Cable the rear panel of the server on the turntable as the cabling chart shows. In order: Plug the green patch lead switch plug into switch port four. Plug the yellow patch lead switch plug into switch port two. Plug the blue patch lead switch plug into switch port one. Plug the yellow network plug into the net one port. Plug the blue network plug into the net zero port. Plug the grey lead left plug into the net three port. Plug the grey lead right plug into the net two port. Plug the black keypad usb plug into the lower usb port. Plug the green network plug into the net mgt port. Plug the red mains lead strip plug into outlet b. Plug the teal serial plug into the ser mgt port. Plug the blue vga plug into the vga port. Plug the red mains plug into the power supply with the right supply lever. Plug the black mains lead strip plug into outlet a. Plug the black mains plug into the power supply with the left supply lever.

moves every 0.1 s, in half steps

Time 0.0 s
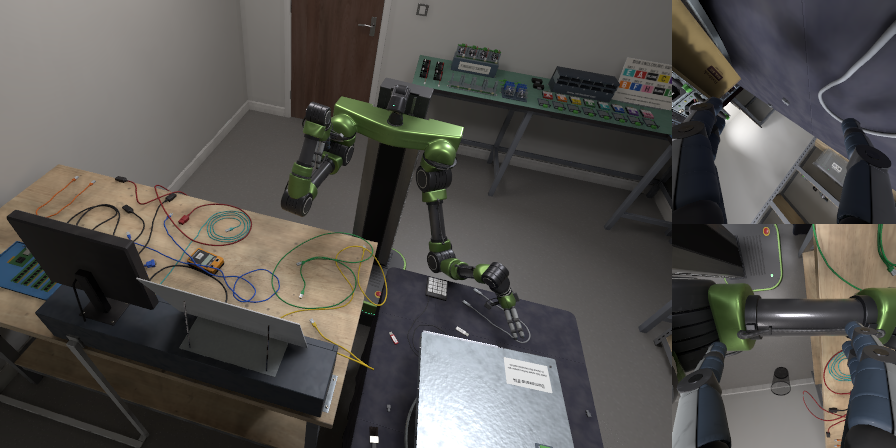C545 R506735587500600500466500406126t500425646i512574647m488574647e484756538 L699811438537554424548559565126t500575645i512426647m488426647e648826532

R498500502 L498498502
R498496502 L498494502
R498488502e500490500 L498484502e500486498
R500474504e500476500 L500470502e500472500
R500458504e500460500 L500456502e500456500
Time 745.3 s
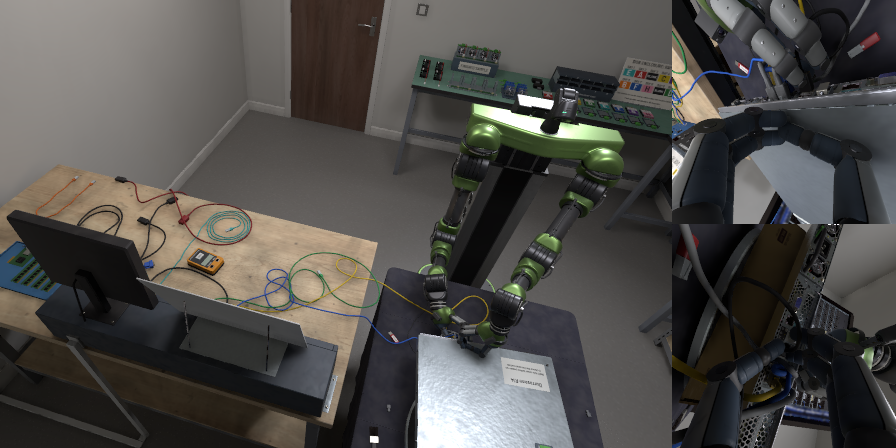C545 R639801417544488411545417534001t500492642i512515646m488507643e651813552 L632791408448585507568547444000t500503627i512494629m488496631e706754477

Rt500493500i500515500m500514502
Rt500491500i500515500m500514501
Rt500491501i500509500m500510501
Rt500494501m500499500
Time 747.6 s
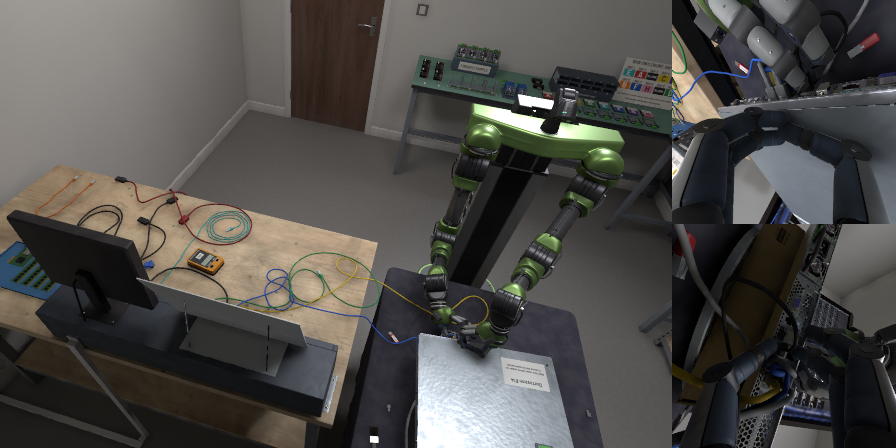C545 R639800417545488411545417534021t500484645i512531647m488513646e651813551 L632791408448585507568547444000t500503627i512494628m488495630e706754477

R501500506
R499500510 Lt500498499i500506500m500504498
R500500514 Lt500493496i500509498m500507496
R500500516 Lt500492495i500510497m500508495
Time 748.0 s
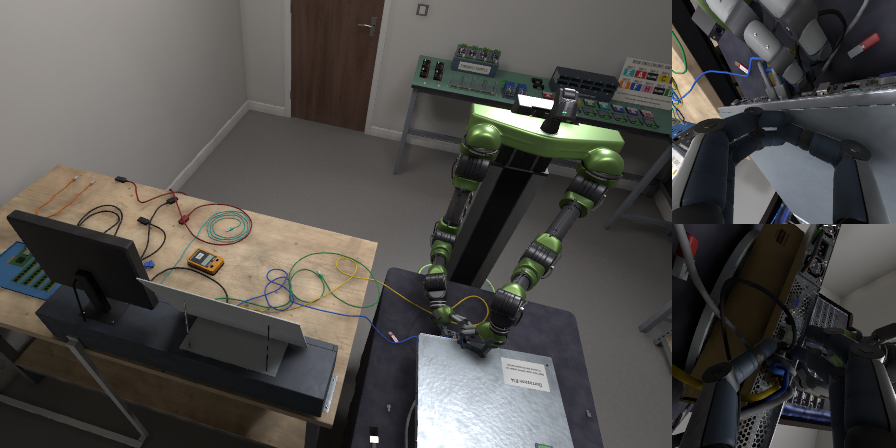C545 R639800418545488411545417534022t500483646i512531647m488513646e651813552 L632791408448585507568547444000t500501626i512494628m488496630e706754477

R500500516 Lt500493495
R500500516 Lt500495497
R500500516 Li500509498
R498500516 Lt500495497
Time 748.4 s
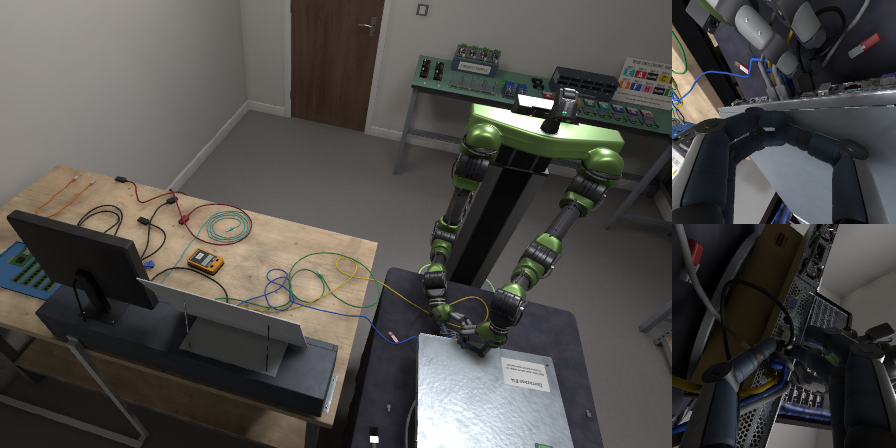C545 R638800421545488411545417534023t500482646i512531647m488513646e652813554 L632791408448585507568547444000t500500625i512495628m488497629e706754477

R498500516 L504512501m500506496
R496498517 Lt500496498i500508499m500505497
R496498517 L504510501t500501500i500505500m500502499
R496498515 Lt500504502i500501502m500499500
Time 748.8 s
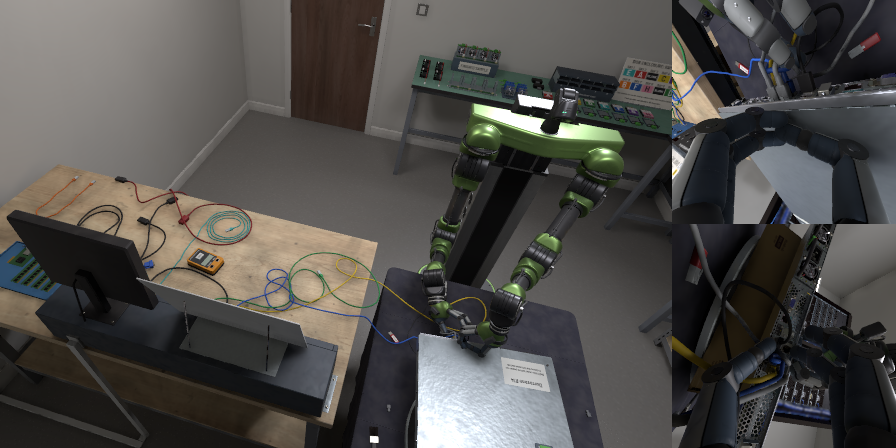C545 R638800423545488411545417534023t500482646i512531647m488513646e653814556 L632791408448585507568547444000t500501626i512495628m488497630e706754477

R498498514 Lt500504502m500498500
R498498516 Lm500499500
R496498517 L504508501
R496498517
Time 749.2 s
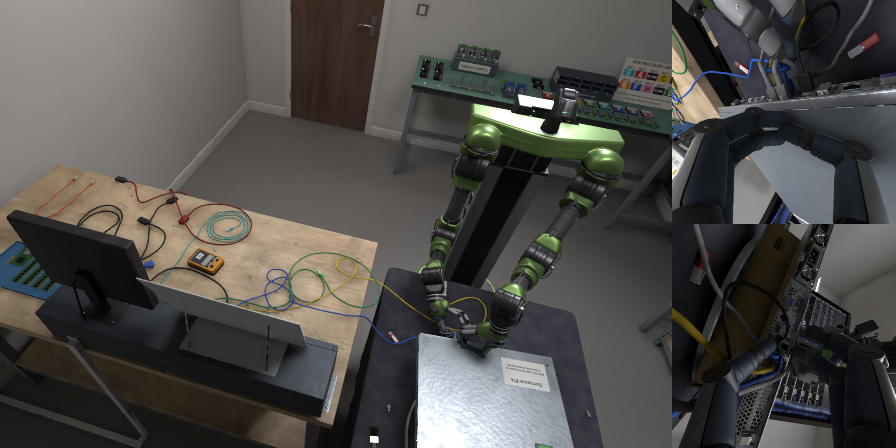C545 R637800426545488411545417534023t500482646i512531647m488513646e653814558 L632791408448585507568547444000t500503627i512495628m488495630e706754477

R496498517 L502508502t500497499i500505500m500503498
R498498516 Lt500493496i500508498m500507496
R498498516 L502506502t500492494i500509497m500508495
R496498515 Lt500493495i500509497
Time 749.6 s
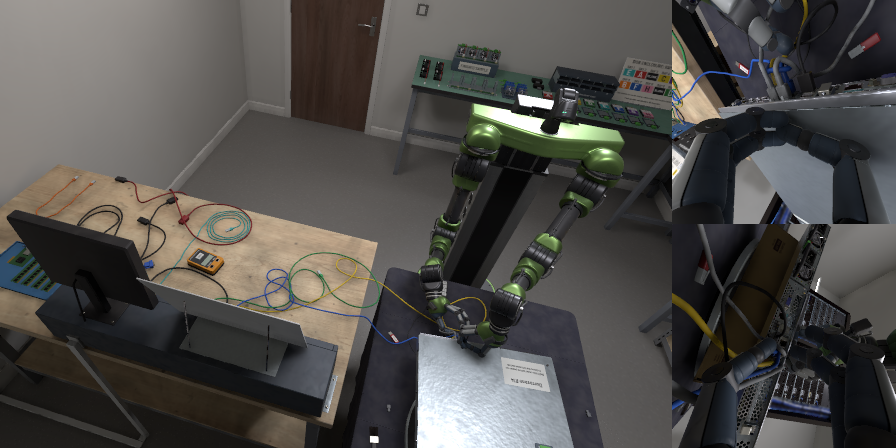C545 R636800428545488411545417534022t500483646i512531647m488513646e654814560 L632791408448585507568547444000t500501625i512496628m488497629e706754477

R496498515 Lt500494497
R496498515 Lt500494497
R498498516 L504504500t500495497i500508498
R498498516 Lt500496498i500507499m500505497
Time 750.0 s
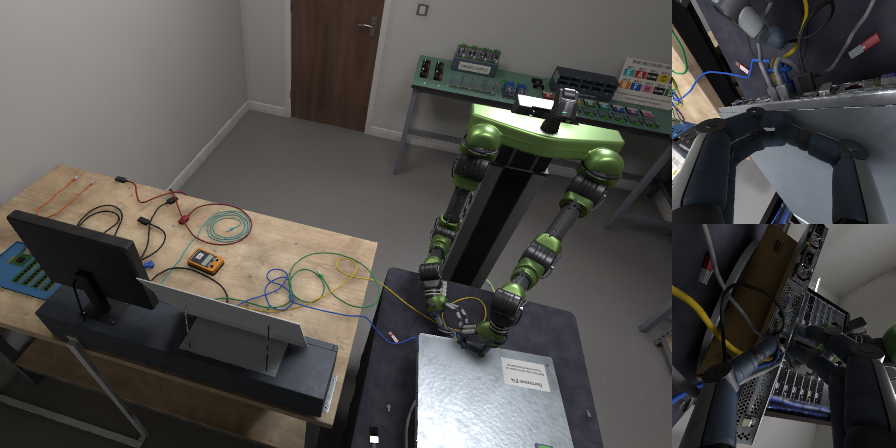C545 R635800430545488411545417534022t500483646i512531647m488513646e654814561 L632791408448585507568547444000t500500626i512496628m488497629e706754477

R498498516 Lt500499500i500504500m500502499
R496500515 L504502500t500503502i500502501m500499500
R496500515 Lt500504502i500500502m500498501
R496498517 L502500500m500499500
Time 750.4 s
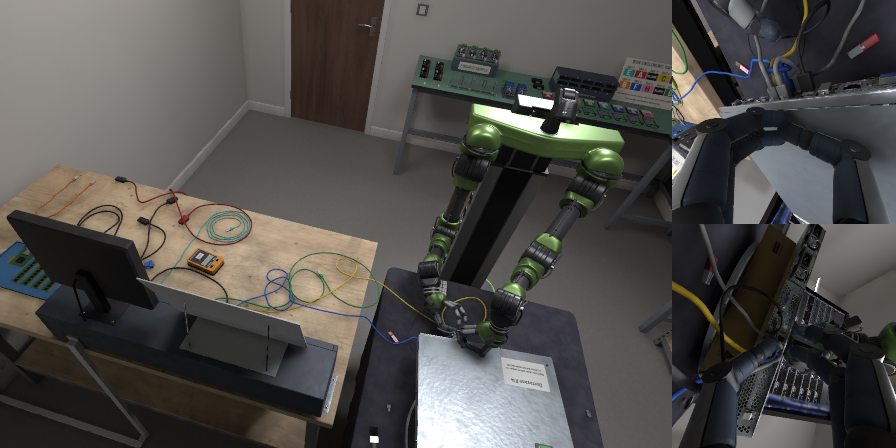C545 R635800433545488411545417534022t500483646i512531647m488513646e655814563 L632791408448585507568547444000t500503627i512496629m488496630e706754477

R496498517
R498496516 L502498502i500501501
R498498514 L502498502
R498498516 Li500501500
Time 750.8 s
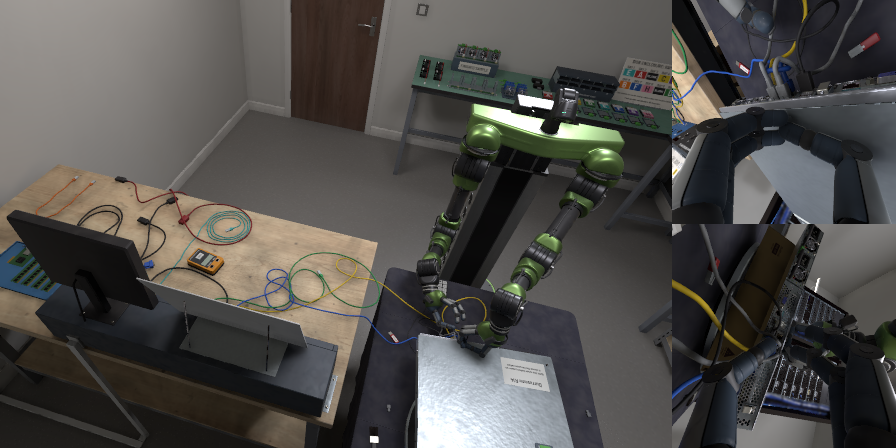C545 R634800435545488411545417534022t500483646i512531647m488513646e655814565 L632791408448585507568547444000t500504627i512495630m488495631e706754477

R496498517 L502496502
R496498517
R498496516 L502494502
R498496516
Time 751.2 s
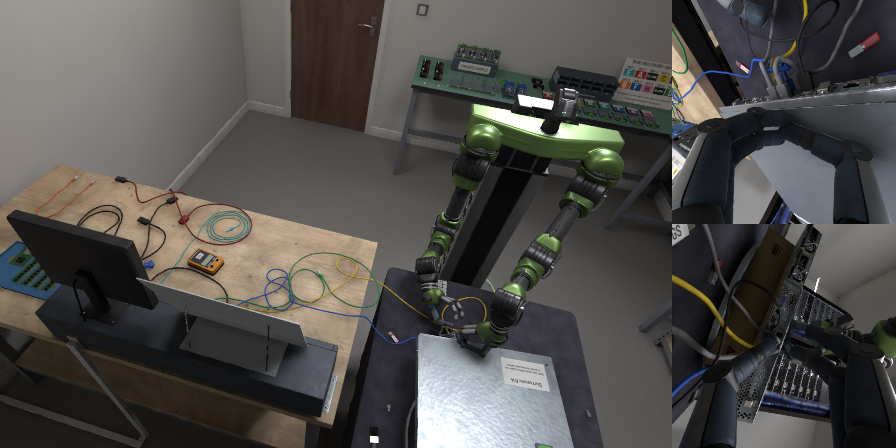C545 R633800437545488411545417534022t500483646i512531647m488513646e656814566 L632791408448585507568547444000t500504628i512496630m488495631e706754477

R498496516 L502492502m500501499
R496498517 Lt500500501
R496498517 L502492502
R496498517
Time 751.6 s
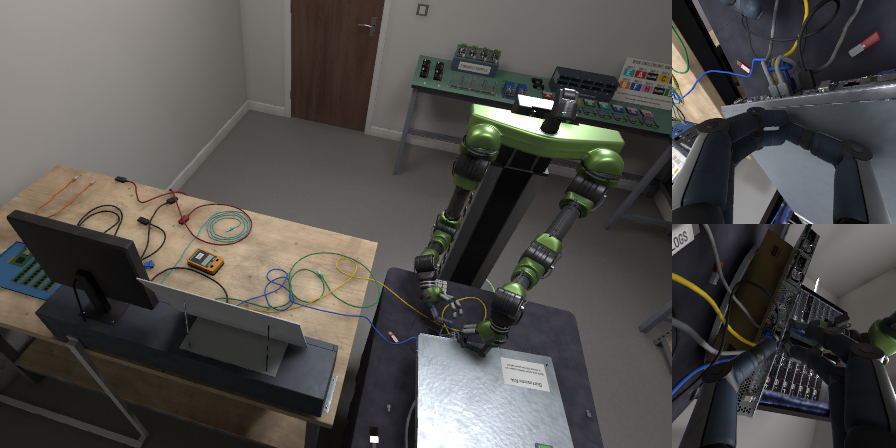C545 R632799440545488411545417534022t500483646i512531647m488513646e657814568 L632790408448585507568547444000t500504628i512496630m488495630e706753477

R498498516 L502494502m500501500
R500498514 L502492502
L504488501
L504484501
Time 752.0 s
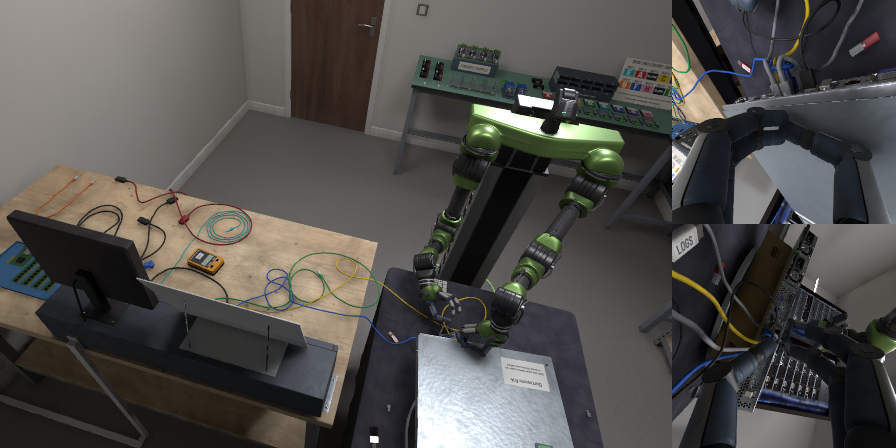C545 R632799442545488411545417534022t500483646i512531647m488513646e658814569 L632789408448585507568547444000t500504628i512496630m488495631e705753477

L504482501t500501500
L502482502
L502482504
L502482504m500501499
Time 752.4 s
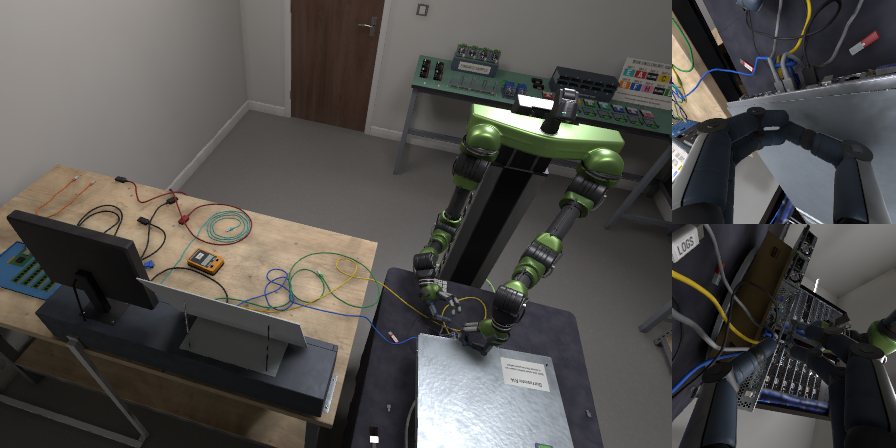C545 R632799442545488411545417534022t500483646i512531647m488513646e658814569 L632786408448585507568547444000t500504628i512496630m488496631e705752476

L502482504t500499500
L502482502i500501500
L502484502
L502484502t500500501
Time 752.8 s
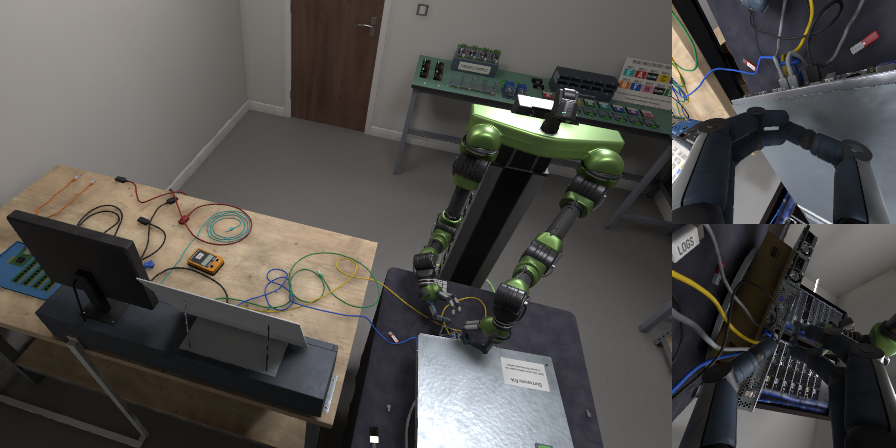C545 R632799442545488411545417534022t500483646i512531647m488513646e658814569 L632784408448585507568547444000t500504628i512496630m488496631e705751476

L504484501
L504482501
L504482501t500501500
L502480502
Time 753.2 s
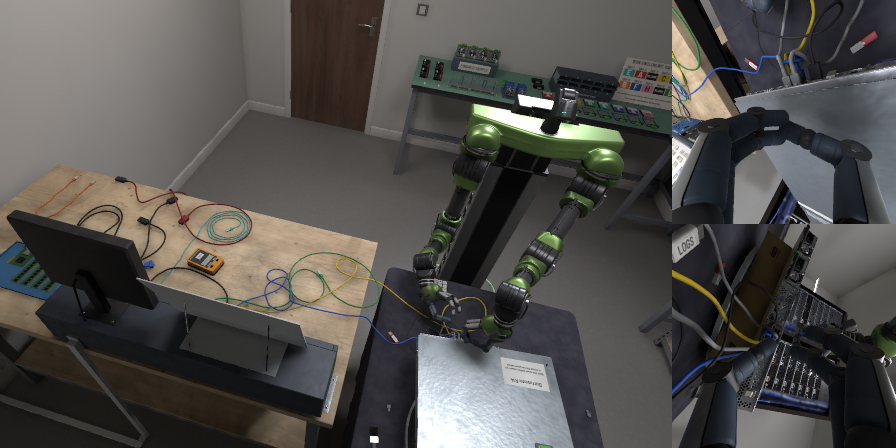C545 R632799442545488411545417534022t500483646i512531647m488513646e658814569 L632782408448585507568547444000t500504628i512496631m488496631e705750476

L502480502
L502482502
L502486502t500499500
hold
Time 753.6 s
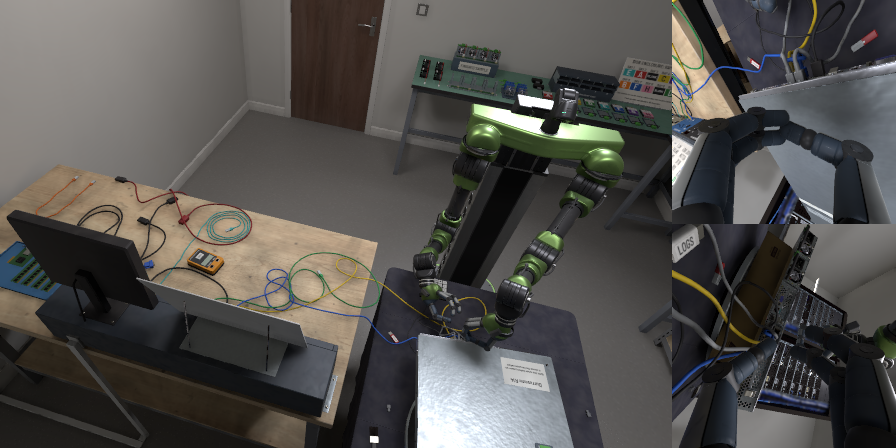C545 R632799442545488411545417534022t500483646i512531647m488513646e658814569 L632779408448585507568547444000t500504628i512496630m488496631e705749476

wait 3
Lt500500501
hold
L504498503
Lt500501500
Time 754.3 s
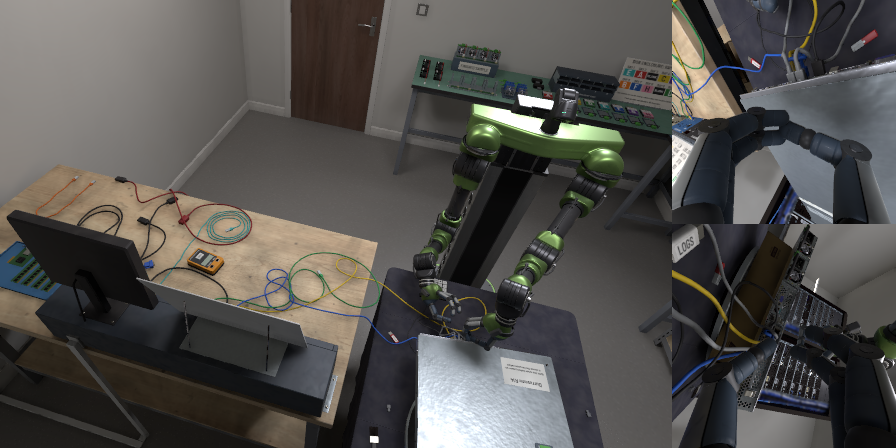C545 R632799442545488411545417534022t500483646i512531647m488513646e658814569 L632778408448585507568547444000t500504629i512496631m488496631e704748476

hold
L504498501
Lt500499500
hold
hold
Lt500501500
hold
Lt500500501
Lt500499500
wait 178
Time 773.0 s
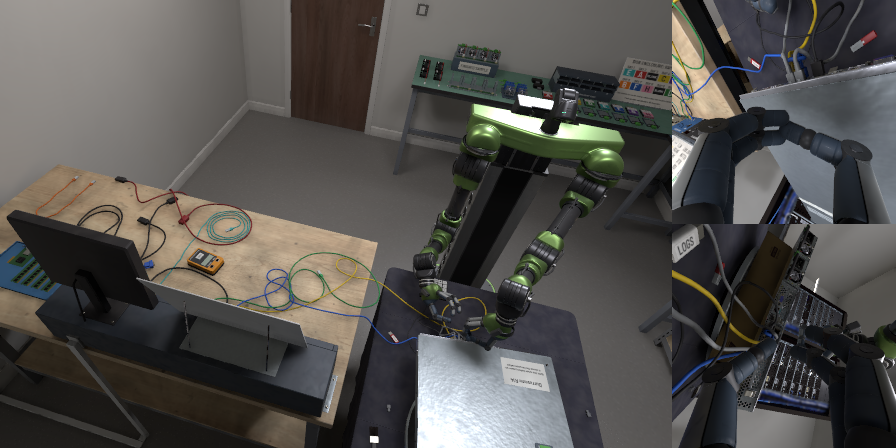C545 R632799442545488411545417534022t500483646i512531647m488513646e658814569 L632779408448585507568547444000t500504628i512496631m488496631e705749476

R490492513504506483500 L502498502496508500500
R475484527508512465500 L502498504494516499500t500503501i500498500m500498500
R459474541511522442500 L500500504490528497500t500510501i500491500m500491500
R446466551513528426500 L499500506485536496500t500516501i500485500m500486500
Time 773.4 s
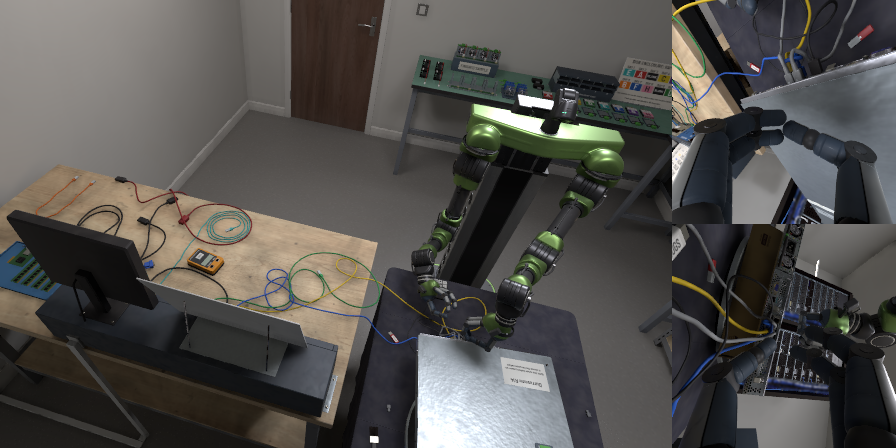C545 R627797446535484408530409528022t500483646i512531647m488513646e659814571 L632779408449586509563544436002t500510629i512491630m488491631e705749476

R437462558514532416500 L497502506483542494500t500514500i500486500m500487500
R431460561515534411500 L495502507481544494500
R427458563515534409500 L493502507479546493500i500496500
R425458564513536408500 L493500509477548491500t500501500
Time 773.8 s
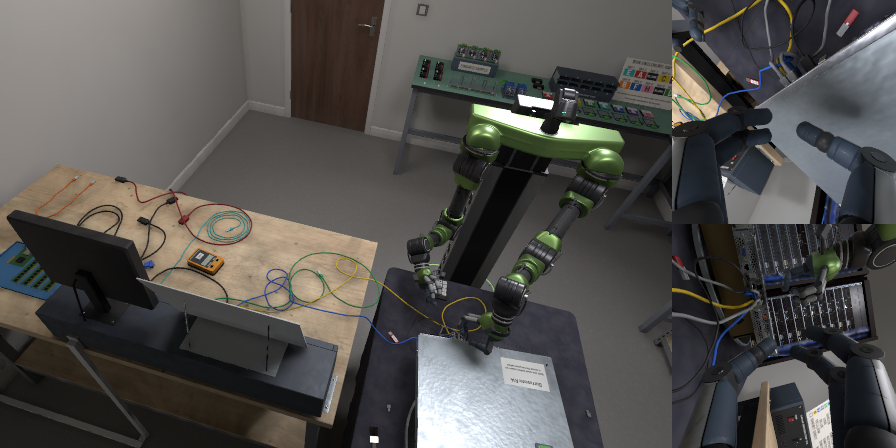C545 R615791455509481402488402518022t500483646i512531647m488513646e662814573 L631779409455589512547535419024t500521629i512480631m488481631e704750477

R424458566511536408500 L491500509474552487500
R422460570511538408500 L489500509472554485500
R422462574511538408500 L487500512470556484500
R423464578509538406500 L487500512470556482500
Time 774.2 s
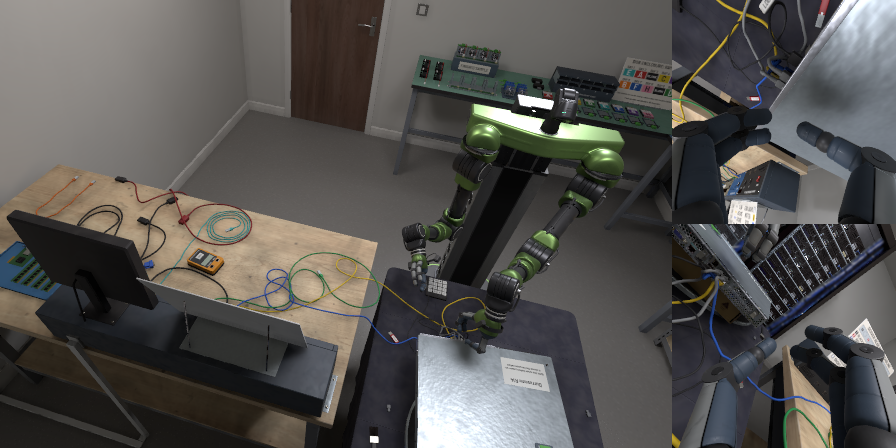C545 R602785466481490402445419519022t500483646i512531647m488513646e663814573 L629780411466594510522518404024t500521629i512480631m488480631e702752479

R424466584507540406500 L489500511469558480500
R424470588507542406500 L489498511469560478500
R427476594505544409500 L489500511471562475500
R427482598503548409500 L491500509473562473500
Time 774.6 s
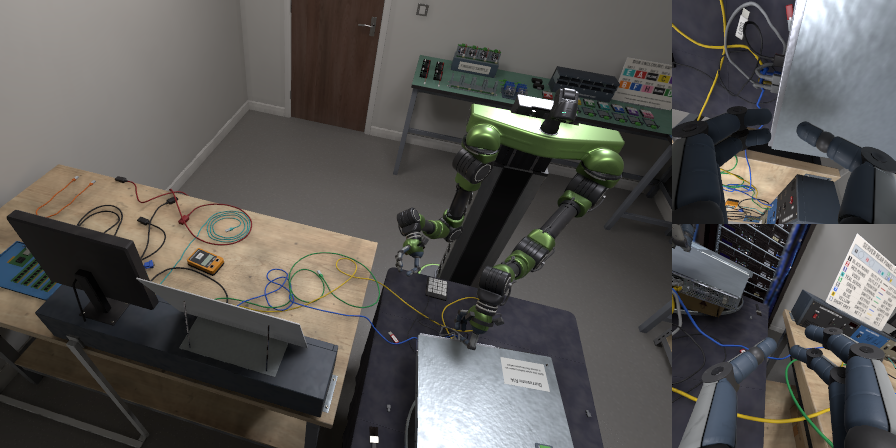C545 R589781480459510409418453532022t500483646i512531647m488513646e661814571 L627780412481598503491502400024t500521629i512480631m488480631e700754483

R430486603499550409500 L495502509476562473500
R434492601495550414500 L499502508478560472500
R448496585495544430500 L503502506485550478500
R462500565496534448500 L504502503490536485500
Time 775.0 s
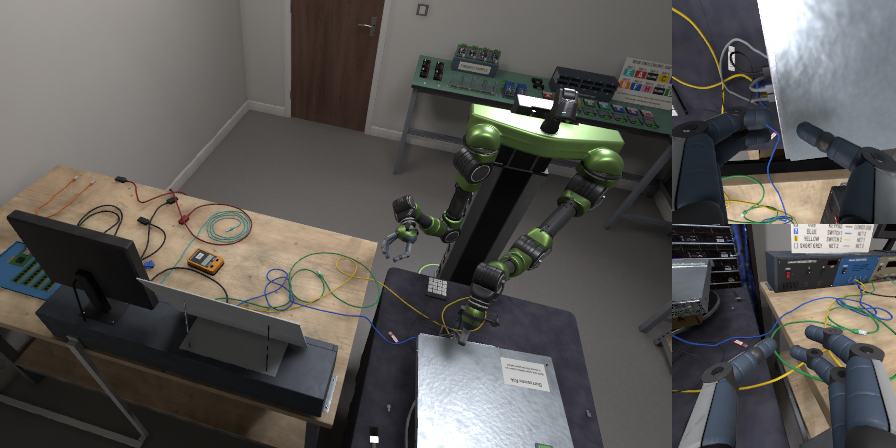C545 R578780495446530421416492554022t500483646i512531647m488513646e659814569 L627781413495600497461495408024t500521629i512480631m488480631e699754485

R479498539496520470500 L504502503495520491500
L504500503498510496500
hold
R500498504 L502498502
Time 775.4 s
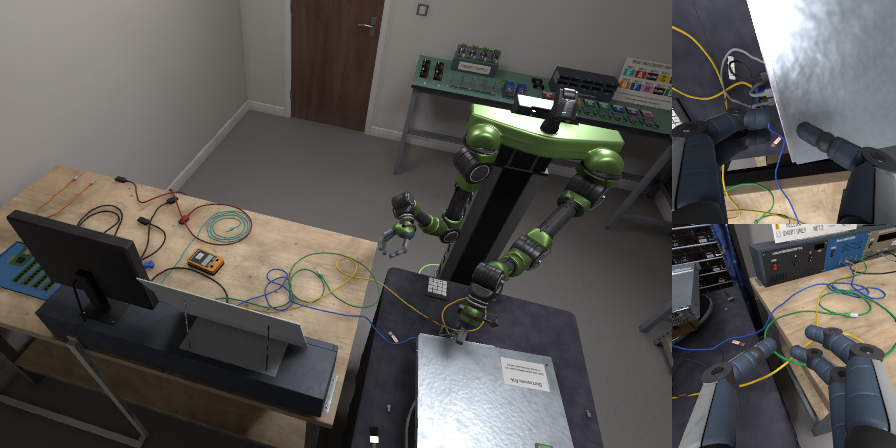C545 R576780498444535424420500559022t500483646i512531647m488513646e658814569 L627781413497600495455495411024t500521629i512480631m488480631e698755485

hold
hold
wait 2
B499496496
B496486486
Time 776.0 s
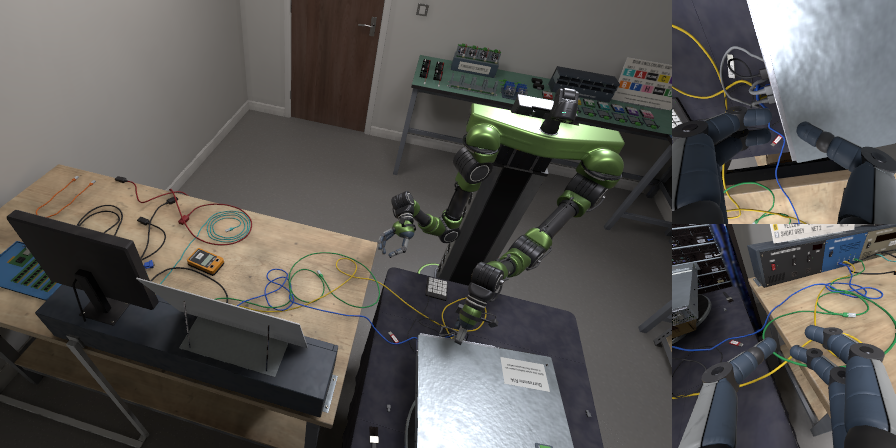C545 R575780500443534425420500560022t500483646i512531647m488513646e658814569 L625781414497600496454495411024t500521629i512480631m488480631e698754485

B492471471
Rm500500501 B487459459
B485451451
B484450450
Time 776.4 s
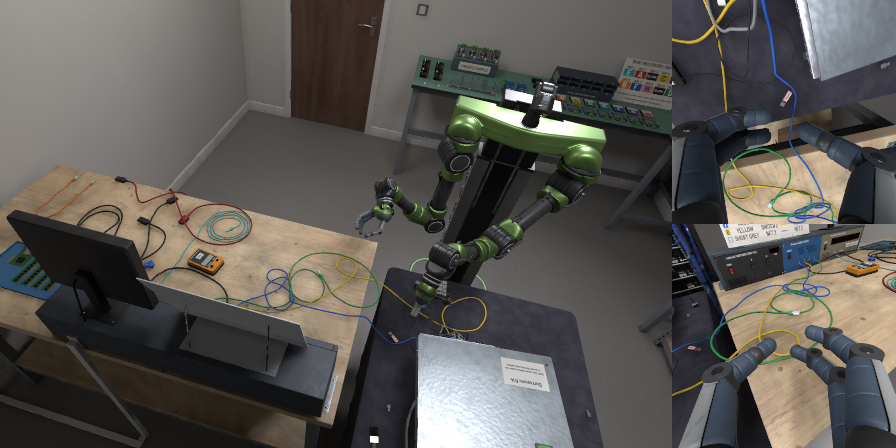C545 R550781529434534433428500570022t500483646i512531647m488514647e644814585 L589781437497600496443495418024t500521629i512480631m488480631e674754497

B486455455
B489466465
B494481479
B500491489
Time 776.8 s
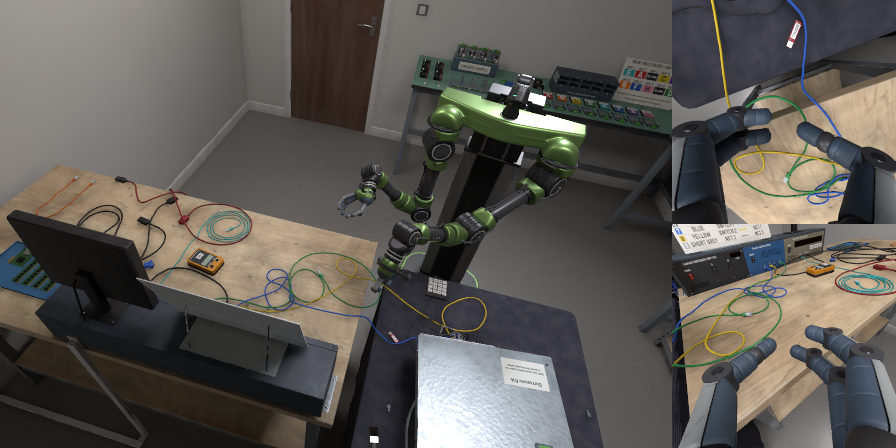C545 R535781551429534439435500576022t500483646i512531647m488514647e632814601 L566781456497600496436495423024t500521629i512480631m488480631e653755510

B506487484
B512474468
B517461452
B520453444
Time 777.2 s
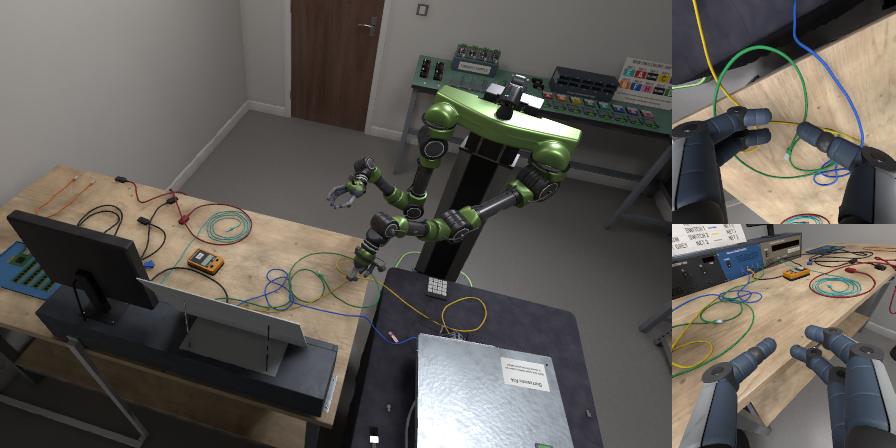C545 R519780567423534447443500582022t500483646i512531647m488513647e622814606 L540781469496600497428495431024t500521629i512480631m488480631e634754514

B519452444
B517459452
B512472466
B505488484
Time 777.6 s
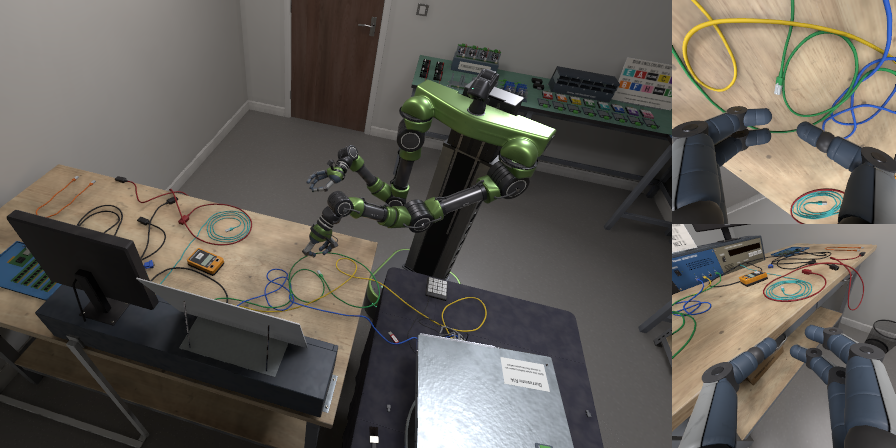C545 R499781592417535457454500589022t500483646i512531647m488513647e606814617 L507781492496600497420495440024t500521629i512480631m488480631e605755524

hold
hold
hold
hold
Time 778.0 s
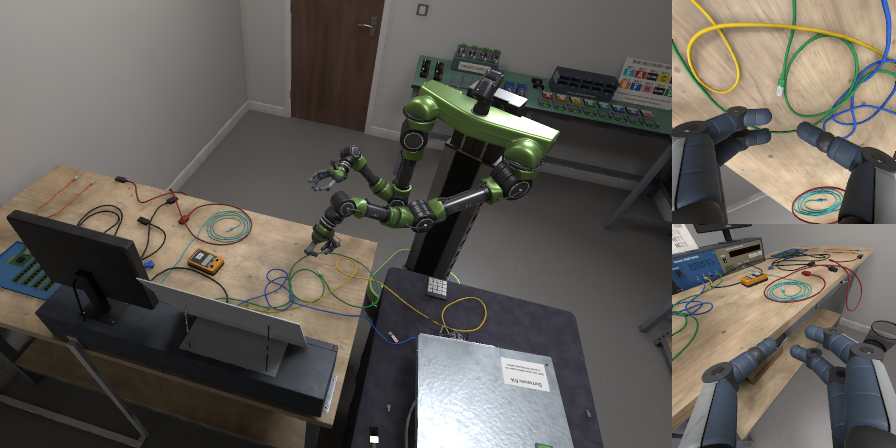C545 R501780590417534457454500589022t500483646i512531647m488513647e606814618 L510781491495600497420494440024t500521629i512480631m488480631e604755525

hold
hold
R506496499
hold
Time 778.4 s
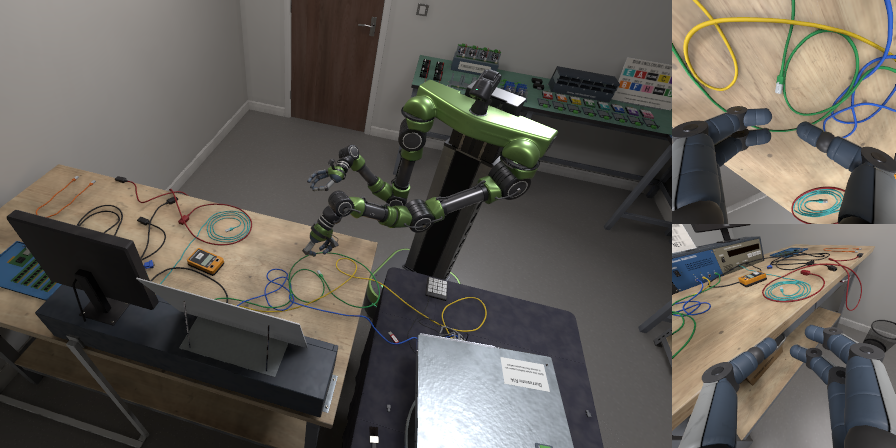C545 R500780591417534457454500589022t500483646i512531647m488513647e605814618 L508781492496600497420495440024t500521629i512480631m488480631e604754525

hold
hold
hold
hold
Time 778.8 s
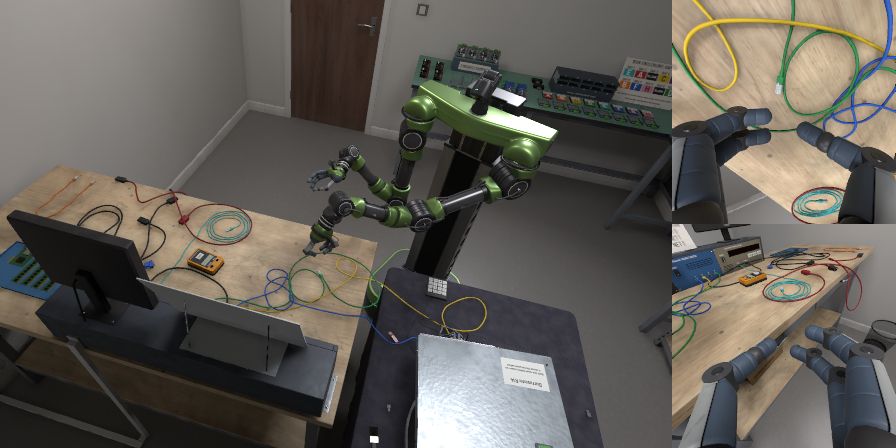C545 R500781591417535457454500589022t500483646i512531647m488513647e605814618 L508781492496600497420495440024t500521629i512480631m488480631e604754525

hold
L508554499
L512602499
L514604498
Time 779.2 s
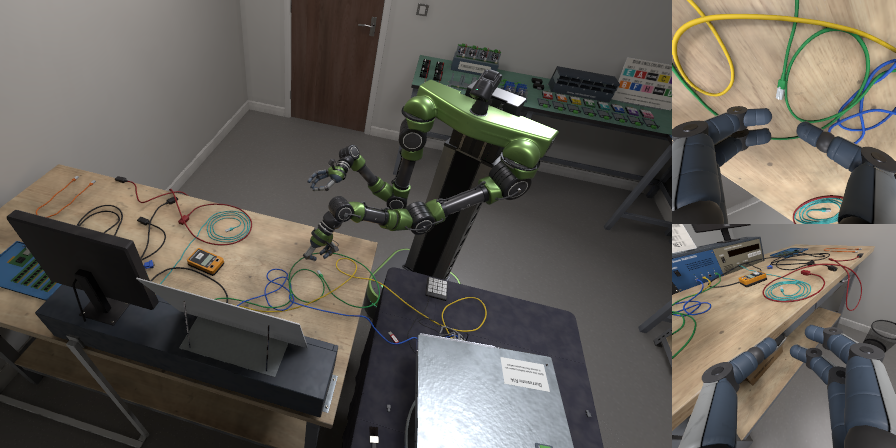C545 R500781591417534457454500589022t500483646i512531647m488513647e605814618 L509790491496600497420495440024t500521629i512480631m488480631e605758525

L510564499
hold
hold
hold
